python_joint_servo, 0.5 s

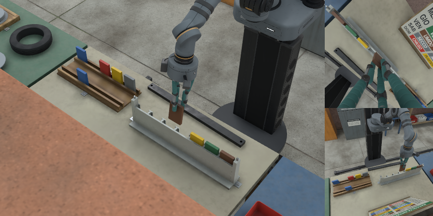R joints -19 19 41 80 -15 58 74, 686 55 1028, 15 1 -99, 99 1 15, 19. Torso joints 843. Base. Camera 1602 787 2254, -52 -45 -73, -65 76 -2
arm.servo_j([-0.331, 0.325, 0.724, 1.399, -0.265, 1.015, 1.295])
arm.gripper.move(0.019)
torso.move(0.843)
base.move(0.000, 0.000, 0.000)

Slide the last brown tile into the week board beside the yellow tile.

arm.servo_j([-0.299, 0.222, 0.931, 1.143, -0.340, 1.240, 1.298])
arm.gripper.move(0.013)
